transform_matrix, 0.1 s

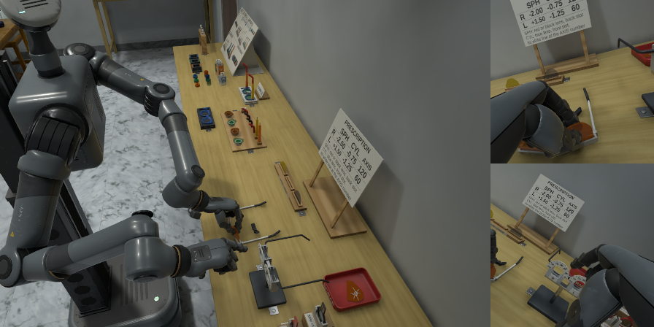R 397 -499 167, 33 15 -93, 94 3 34, 71, tips 17 -13 122, 29 105 124, 6 43 75, -13 40 67. L 470 -309 45, 23 -31 -92, -95 -29 -14, 0, tips 17 -39 123, 24 -52 124, 6 -53 124, -14 -43 56. Base. Camera 322 -966 868, 21 74 -64, 96 -27 0
right matrix: -0.075 0.942 0.328 0.397 0.988 0.027 0.150 -0.499 0.132 0.335 -0.933 0.167; gripper: 0.071; thumb: 0.017 -0.013 0.122; index: 0.029 0.105 0.124; middle: 0.006 0.043 0.075; ring: -0.013 0.040 0.067
left matrix: 0.219 -0.948 0.231 0.470 -0.907 -0.285 -0.310 -0.309 0.360 -0.142 -0.922 0.045; gripper: 0.000; thumb: 0.017 -0.039 0.123; index: 0.024 -0.052 0.124; middle: 0.006 -0.053 0.124; ring: -0.014 -0.043 0.056
base: 0.000 0.000 0.000

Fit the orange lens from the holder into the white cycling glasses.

right matrix: -0.075 0.942 0.328 0.397 0.988 0.027 0.150 -0.499 0.132 0.335 -0.933 0.166; middle: 0.006 0.043 0.074; ring: -0.013 0.040 0.066
left matrix: 0.218 -0.948 0.231 0.472 -0.907 -0.284 -0.310 -0.309 0.360 -0.142 -0.922 0.043; thumb: 0.020 -0.062 0.113; index: 0.023 -0.039 0.118; middle: 0.006 -0.044 0.120; ring: -0.013 -0.043 0.056
